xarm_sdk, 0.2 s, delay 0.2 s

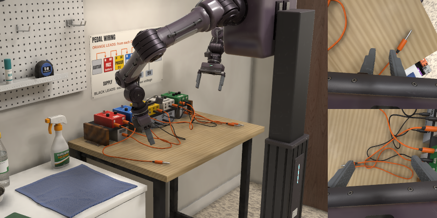R 443 -265 183, -10 46 -88, 98 21 0, 110. L 336 298 83, -19 -25 -95, -79 61 0, 26. Base. Camera -833 1639 741, 61 -74 -28, -77 -64 1
right.set_servo_cartesian([442.7, -264.8, 182.8, -179.7, -28.1, 102.0])
right.set_gripper_position(850)
left.set_servo_cartesian([335.9, 297.7, 83.4, -179.8, -18.5, -127.7])
left.set_gripper_position(199)
base.move(0.0, 0.0, 0.0)

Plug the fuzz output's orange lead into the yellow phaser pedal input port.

right.set_servo_cartesian([442.6, -264.9, 182.8, -179.8, -28.1, 102.0])
left.set_servo_cartesian([295.5, 315.9, 70.9, -179.8, -18.2, -152.5])
